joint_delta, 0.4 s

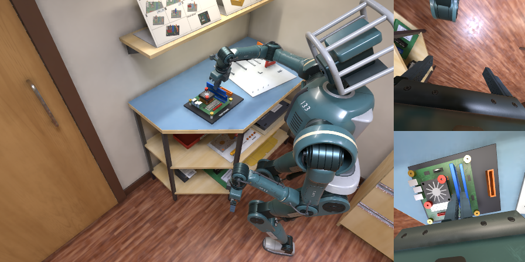R joints 79 45 -70 100 -108 102 76, 512 -238 910, 20 -11 -97, -44 -90 1, 6. L joints -11 -2 1 126 -2 -115 -2, 290 229 670, 0 0 -100, 0 100 0, 110. Torso joints 303. Base. Camera 274 792 1697, 22 -65 -73, -95 -31 -2

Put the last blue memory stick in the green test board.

R478503492502483476502494
